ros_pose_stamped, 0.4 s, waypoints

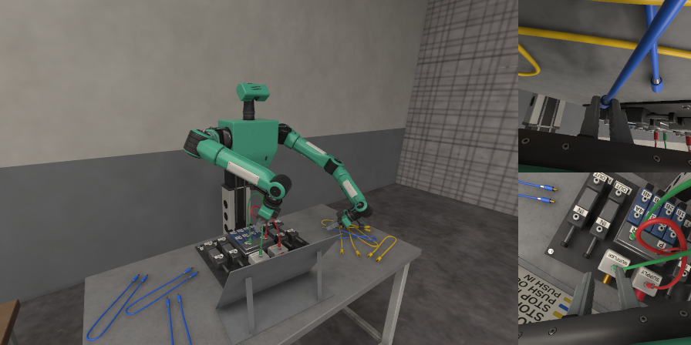R 632 -302 230, -44 -11 -89, -57 80 18, 28. L 582 188 48, -60 -49 -64, 64 -77 0, 13. Base. Camera 1347 -788 706, -79 53 -29, 56 83 1
right_pose: {position: {x: 0.6317, y: -0.3020, z: 0.2300}, orientation: {x: 0.317, y: -0.920, z: -0.021, w: 0.230}}
right_gripper: {position: 0.0283}
left_pose: {position: {x: 0.5823, y: 0.1876, z: 0.0483}, orientation: {x: 0.851, y: 0.306, z: -0.402, w: 0.144}}
left_gripper: {position: 0.0127}
base: {forward: 0.0000, left: 0.0000, turn_left: 0.000}

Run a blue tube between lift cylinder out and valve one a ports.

right_pose: {position: {x: 0.6317, y: -0.3019, z: 0.2301}, orientation: {x: 0.317, y: -0.920, z: -0.021, w: 0.230}}
left_pose: {position: {x: 0.6189, y: 0.2247, z: 0.1918}, orientation: {x: 0.849, y: 0.320, z: -0.382, w: 0.175}}
left_gripper: {position: 0.0000}
base: {forward: -0.0001, left: 0.0002, turn_left: 0.000}
